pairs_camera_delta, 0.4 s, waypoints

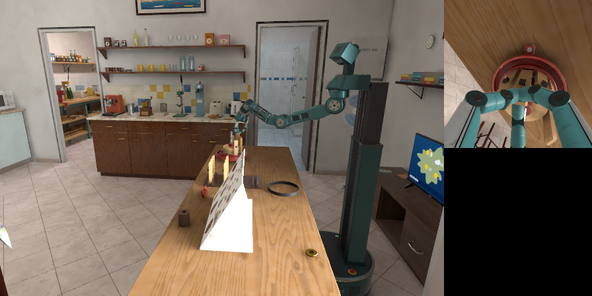R 122 -118 2057, -16 92 37, 37 40 -84, 4, tips 0 -5 148, 6 3 148, -16 9 152. Base. Camera 635, 0 -96 -28

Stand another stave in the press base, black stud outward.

position x=-3 y=+14 z=+0 rotation rx=+2.1 ry=-0.5 rz=-0.9 grip=+27 thumb thumb_x=+0 thumb_y=+23 thumb_z=-17 index index_x=-28 index_y=-16 index_z=-28 middle middle_x=+40 middle_y=-23 middle_z=-35 | base forward=+0 left=+0 turn_left=+0.0
